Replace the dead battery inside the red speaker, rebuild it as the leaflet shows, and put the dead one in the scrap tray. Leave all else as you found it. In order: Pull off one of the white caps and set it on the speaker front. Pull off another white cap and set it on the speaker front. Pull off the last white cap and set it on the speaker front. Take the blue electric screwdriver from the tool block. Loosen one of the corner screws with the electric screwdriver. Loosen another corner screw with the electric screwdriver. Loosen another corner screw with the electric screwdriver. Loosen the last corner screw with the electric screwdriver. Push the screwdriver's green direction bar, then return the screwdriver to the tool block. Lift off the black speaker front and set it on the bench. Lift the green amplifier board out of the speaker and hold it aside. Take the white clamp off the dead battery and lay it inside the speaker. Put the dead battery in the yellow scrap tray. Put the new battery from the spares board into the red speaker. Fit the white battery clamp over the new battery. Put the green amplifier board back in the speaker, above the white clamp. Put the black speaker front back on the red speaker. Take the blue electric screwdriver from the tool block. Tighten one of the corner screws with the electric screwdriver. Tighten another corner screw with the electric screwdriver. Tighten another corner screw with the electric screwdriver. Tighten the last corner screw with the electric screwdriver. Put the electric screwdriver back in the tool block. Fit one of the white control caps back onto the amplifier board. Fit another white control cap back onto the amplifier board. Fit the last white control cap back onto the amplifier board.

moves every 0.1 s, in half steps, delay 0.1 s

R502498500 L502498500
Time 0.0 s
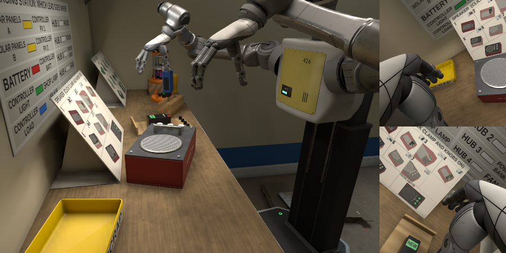C521 R465548531500600500405500468104t509490633i525612635m507613635r489613631e515534614 L518534411500600500595500532104t509510633i525388635m507387635r489387631e597517357

R502504500 L502504500
R502518500e498520498 L502518500e498522502
R502534500e497538495 L504534501e498540502
R502546500e497550495 L502546500e498550502
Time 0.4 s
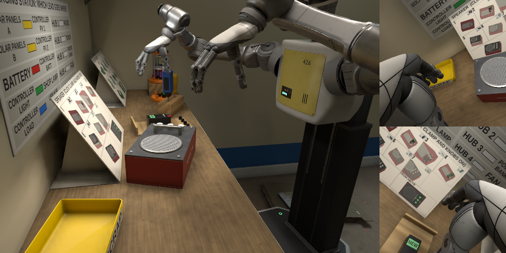C521 R465552532500600500405500468104t509490633i525612635m507613635r489613631e515538614 L518538411500600500595500532104t509510633i525388635m507387635r489387631e597521357

R502548498e498550498 L502548500e498550500
R504544499e498548498 L502546500e498548500
R504534501e497542495 L504536501e496544501
R502520500e497528495 L504520501e496530501
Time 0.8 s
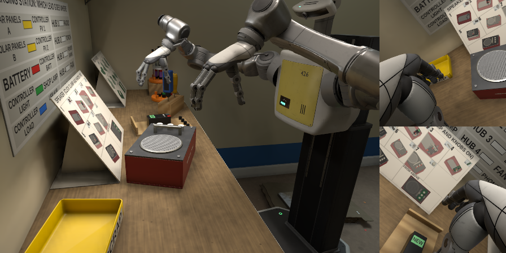C521 R465562531500600500405500468104t509490633i525612635m507613635r489613631e515547614 L518548411500600500595500532104t509510633i525388635m507387635r489387631e597531357

R502504500 L502504500
hold
hold
hold
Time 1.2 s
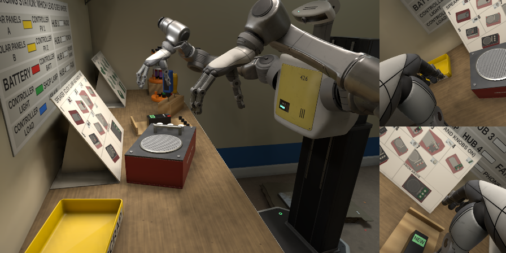C521 R465562531500600500405500468104t509490633i525612635m507613635r489613631e515548614 L518549411500600500595500532104t509510633i525388635m507387635r489387631e597532357

hold
B500503499
B501510496
B502521491
B503532486
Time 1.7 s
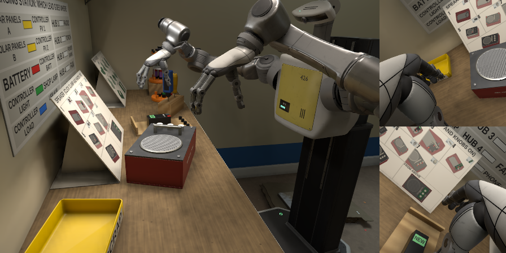C521 R466563531500600500405500469104t509490633i525612635m507613635r489613631e517548611 L517549410500600500595500531104t509510633i525388635m507387635r489387631e596532353

B504541482
B505549479
B505556476
B506561474
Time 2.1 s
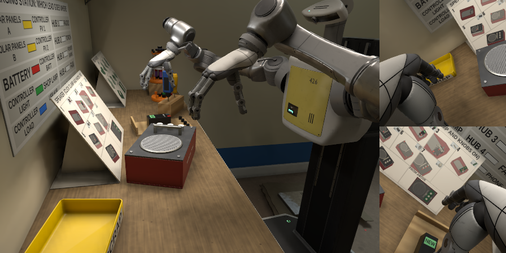C521 R472563521500600500403500474104t509490633i525612635m507613635r489613631e528548598 L516549398500600500597500526104t509510633i525388635m507387635r489387631e591532335

B507565472
B507568471
B507568471
B507566472
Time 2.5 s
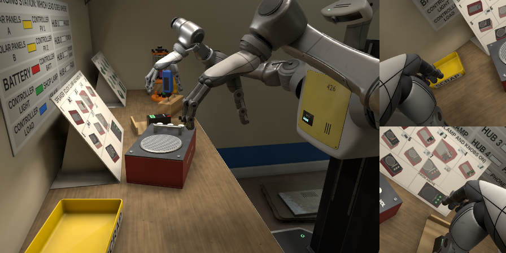C521 R479563507500600500401500483104t509490633i525612635m507613635r489613631e542548579 L513549380500600500599500517104t509510633i525388635m507387635r489387631e582532312

B507564473
B506559475
B505552478
B504545481
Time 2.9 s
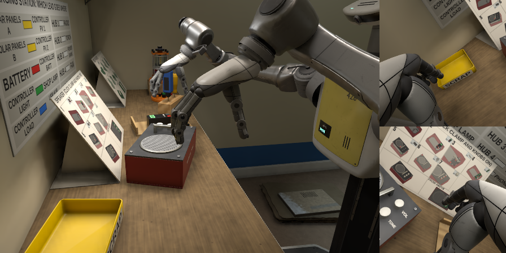C521 R485562491500600500400500491104t509490633i525612635m507613635r489613631e553548560 L508549362500600500600500509104t509510633i525388635m507387635r489387631e572532291

B503536485
B503526489
B502516493
hold
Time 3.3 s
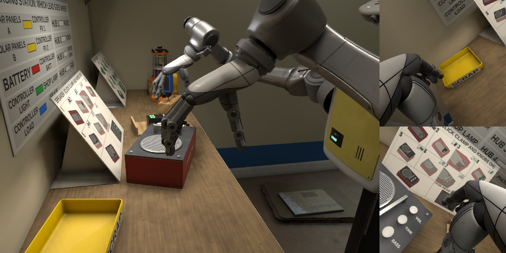C521 R487562484500600500400500495104t509490633i525612635m507613635r489613631e557548551 L505549354500600500600500505104t509510633i525388635m507387635r489387631e567532281

hold
hold
hold
hold
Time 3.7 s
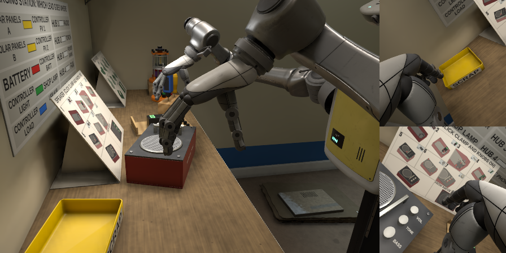C521 R487563485500600500400500495104t509490633i525612635m507613635r489613631e557548551 L505549355500600500600500505104t509510633i525388635m507387635r489387631e567532281

hold
hold
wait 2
R504500496498500500500
R505500490492502497500
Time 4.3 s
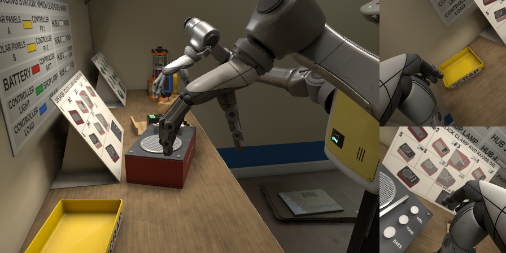C521 R487563485500600500400500495104t509490633i525612635m507613635r489613631e557549551 L505549355500600500600500505104t509510633i525388635m507387635r489387631e567532281

R509502481482504495500e502506502
R514504473473506492500e506504506
R517502465465508489500e509506507
R521500456455512486500e511508507
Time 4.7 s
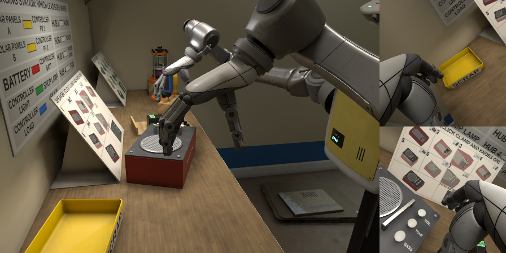C521 R489564479505599485400504498104t509490633i525612635m507613635r489613631e559549552 L505549355500600500600500505104t509510633i525388635m507387635r489387631e567532281

R522494450446516480500e513510509
R526486446440520473500e515508511
R524474446431524467500e517510513
R520460450423530460500e521516514
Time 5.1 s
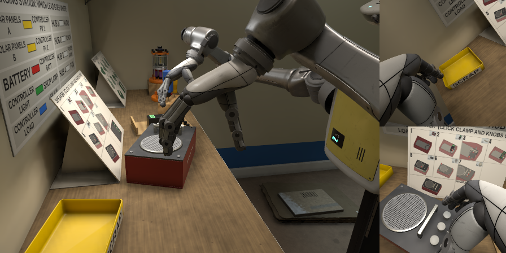C521 R494561466515583446403522506104t509490633i525612635m506613635r489613631e562550555 L505549355500600500600500505104t509510633i525388635m507387635r489387631e567532281

R513444459416538451500e523516514
R502428470411542441500e523510514
R487422487406546431500e523512514
R465418511401552422500e527514516
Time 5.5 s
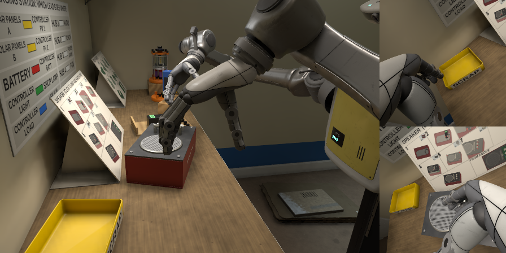C521 R496546457515528405421561505104t509490633i525612635m506613635r489613631e568552558 L505549355500600500600500505104t509510633i525388635m507387635r489387631e567532281

R441416539397556412500e529514516
R423426570392558404500e533512517
R406442600388560401500e531514516
R390454631384562403500e523510512
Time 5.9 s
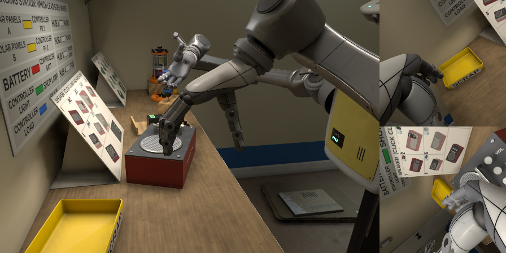C521 R480527467469458415471590467104t509490633i525612635m506613635r489613631e575554562 L505549355500600500600500505104t509510633i525388635m507387635r489387631e567532281

R382470658380564409500e519514509
R386500682377566414500e517518507
R399516695380568425500e512516505
R421498687400568452500
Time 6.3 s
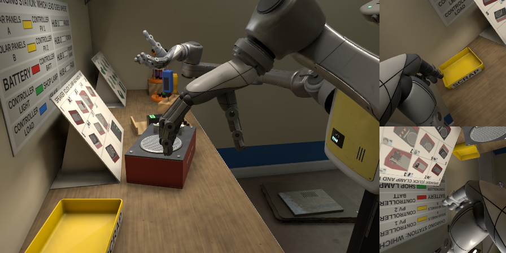C521 R450523511408460498487534407104t509490633i525612635m506613635r489613631e579555564 L505549355500600500600500505104t509510633i525388635m507387635r489387631e567532281

R445472667428570474500
R468466651444568480500e467522483
R485480644446562476500e464520481
R501496644435558469500e469498484
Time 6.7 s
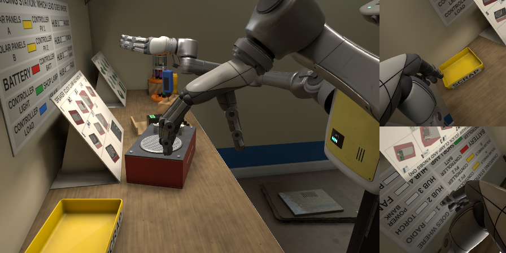C521 R441520548416490553447496415104t509490633i525612635m506613635r489613631e575558562 L505549355500600500600500505104t509510633i525388635m507387635r489387631e567532281

R522498645419558468500e475472490
R541500635413558471500e479458494
R555502614414556473500e484452495
R565504587418552474500e488454495
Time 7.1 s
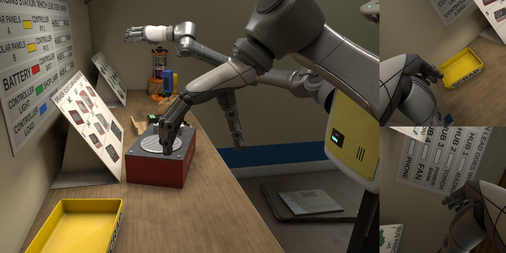C521 R447523574442540571419472449104t509490633i525612635m506613635r489613631e572550561 L505549355500600500600500505104t509510633i525388635m507387635r489387631e567532281

R571502563424548478500e492454495
R572504542430544479500e494460494
R568514527432540479500e494464494
R559532507434536479500e498474496
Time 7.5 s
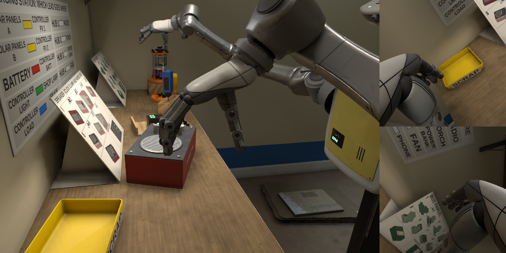C521 R463527586473582551404471496104t509490633i525612635m506613635r489613631e572542561 L505549355500600500600500505104t509510633i525388635m507387635r489387631e567532281

R544552493440530479500e496486496
R531560484448524480500e494496496
R523556482457520483500e496500498
R517544483467516487500e498502498
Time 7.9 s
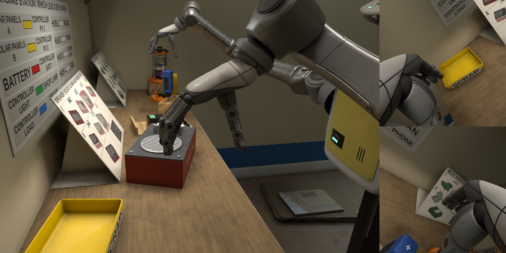C521 R472541583495599511404492526104t509490633i525612635m506613635r489613631e573540561 L505549355500600500600500505104t509510633i525388635m507387635r489387631e567532281

R513528487477512492500e496502498
R511514491488508495500e496502498
R506504496
hold
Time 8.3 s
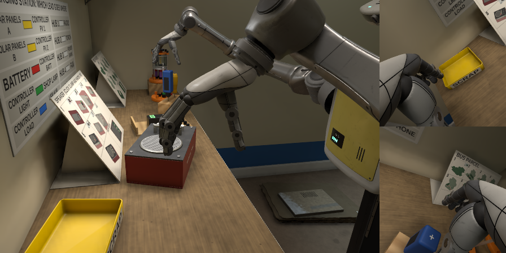C521 R474546581500600500406500533104t509490633i525612635m506613635r489613631e574540561 L505549355500600500600500505104t509510633i525388635m507387635r489387631e567532281

R502498498500500500500
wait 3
R504496496
R506494494
R506494496
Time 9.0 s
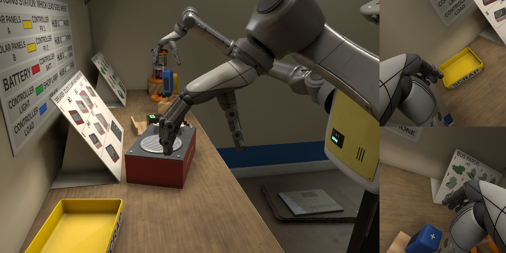C521 R474546580500600500406500533104t509490633i525612635m506613635r489613631e574540561 L505549355500600500600500505104t509510633i525388635m507387635r489387631e567532281

hold
hold
hold
Lr500502500
Lr499521500
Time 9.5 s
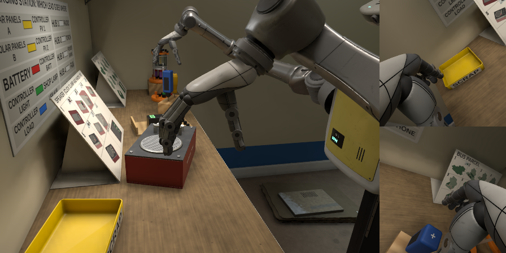C521 R474546580500600500406500533104t509490633i525612635m506613635r489613631e574540561 L505549355500600500600500505104t509510633i525388635m507387635r489387631e567532281

Li501500500r499555485
Lr500561458
Lr501541445
Lr502513460
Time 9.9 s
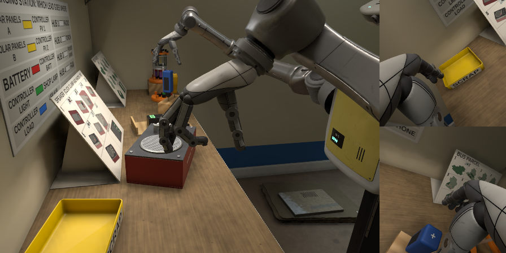C521 R474546580500600500406500533104t509490633i525612635m506613635r489613631e574540561 L505549355500600500600500505104t509510633i526388635m507387635r488455590e567532281

hold
Lr500500495
Rt500501500i500498500m500498500r500498500 L500500502t500498501i500502501m500502500r500500498
R504498498t500504501i500498501m500499500r500497500 L496502526500508500500
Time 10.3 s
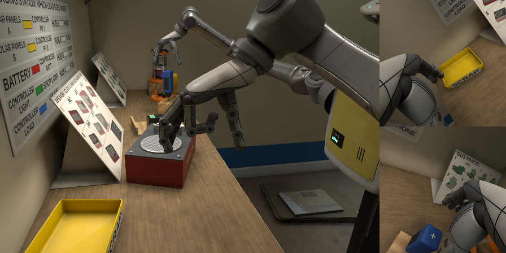C521 R474545580500600500406500533104t509490633i525611635m506612635r489613631e574540561 L505549355500600500600500505104t509510633i526388635m507388635r489457572e567532281

R502500498t500514503i500492502m500495500r500495500 L488506553500514500500t500497500
R502502500t501503500i500497500m500497500r500498500 L484510572500518500500t501497500i500502500m500504500
R502504500t500503500i500498500m500499500r500496500 L480512580500520500500t500492502m500505500r500500499
R504502498t500515501i500492501m500496501r500496500 L480510582500520502500t500501500i500496499m500501500r500499500
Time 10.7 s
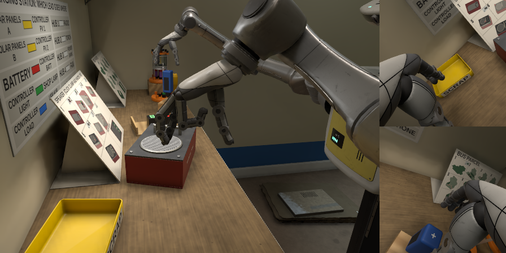C521 R474547580500600500406500533093t510498635i525606636m506609635r489607631e574541561 L501551372501600499600499491093t510503635i525396637m506393635r489457571e556534290

R504500496t500499499i500499499m500497500r500497500 L482510580502520502500t500501500i500497498m500502500
Rt500498499i500499499m500496500r500496500 L484510579502520502500t500499499i500501498m500505500r500500501
R502500498t499496499i500500499m500496500r500495500 L482510580502522500500t501493500i500507499
R502502500t500502500i500496500m500495500r500495500 L480512580500522500500t501493499m500505500
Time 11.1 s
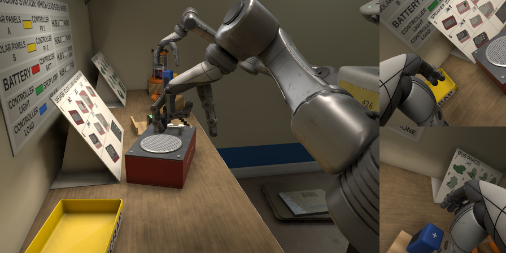C521 R474547580500600500406500533087t510500634i525603635m506604636r489602631e574541562 L497553387501600500597499477088t510502634i525398636m506397635r489456572e545536302

R502502498498500498500t500502500i500495500m500495500r500496500 L480512580502520502500t500498499i500501499m500505500
R504502498t500502500i500496500m500495500r500496500 L482510580502520502500t501497500i500503500m500505500
Ri500497500m500496500 L482510580502520502500t501495500i500505500m500505500
R504498498t500502500r500499500 L482510580502520502500t501494500i500506500m500505500
